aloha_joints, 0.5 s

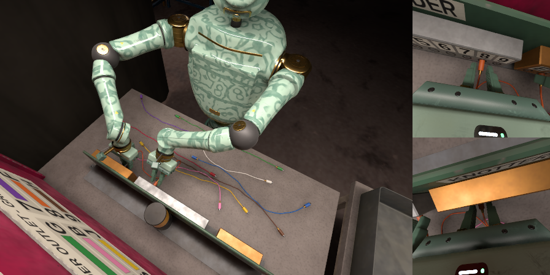R joints 96 32 -117 84 -117 65 -141, 569 -205 64, 23 0 -97, 0 -100 0, 24. L joints 91 -3 -117 76 -151 74 -101, 562 -50 64, 60 0 -80, 0 -100 0, 24. Torso joints 372. Base. Camera 692 236 842, -47 -23 -85, -50 86 4
[1.580, -0.060, -2.049, 1.318, -2.630, 1.285, -1.758, 0.21, 1.676, 0.565, -2.035, 1.462, -2.036, 1.141, -2.459, 0.21, 0.372, 0.000, 0.000, 0.000]

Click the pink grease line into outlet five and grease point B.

[1.661, -0.011, -2.038, 1.448, -2.608, 1.349, -1.741, 0.21, 1.757, 0.613, -2.041, 1.589, -2.095, 1.261, -2.198, 0.21, 0.372, 0.000, 0.000, 0.000]
